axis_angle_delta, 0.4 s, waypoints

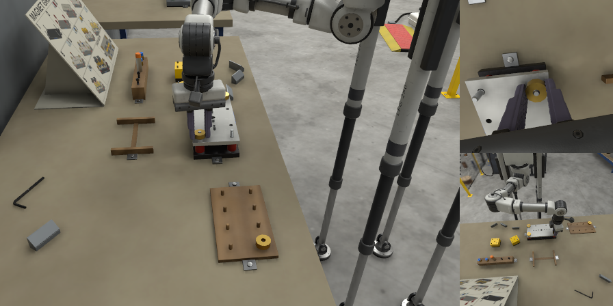R 655 221 66, 0 0 -100, 99 11 0, 25. Base. Camera 689 1062 608, -10 -81 -58, -99 11 2

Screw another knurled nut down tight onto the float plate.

position: 0.1 -0.1 0.0; rotation: -0.08 0.02 -1.00 0.5; gripper: 4.0
base: 0.0 0.0 0.0
